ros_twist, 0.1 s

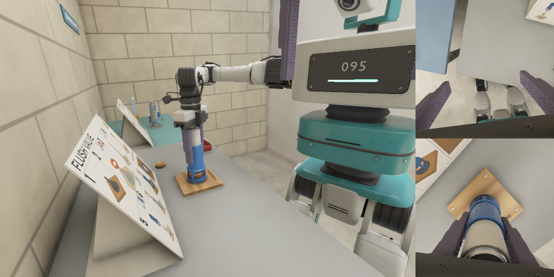R 348 -374 101, 0 0 -100, -96 -28 0, 56. L 437 49 371, 0 0 -100, 0 -100 0, 128. Camera 741 125 383, -64 -70 -33, -72 69 -6

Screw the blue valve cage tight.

right_twist: {linear: {x: 0.000, y: 0.000, z: -0.004}, angular: {x: 0.00, y: 0.00, z: -2.10}}
right_gripper: {position: 0.046}
left_twist: {linear: {x: 0.000, y: 0.000, z: 0.000}, angular: {x: 0.00, y: 0.00, z: 0.00}}
left_gripper: {position: 0.128}
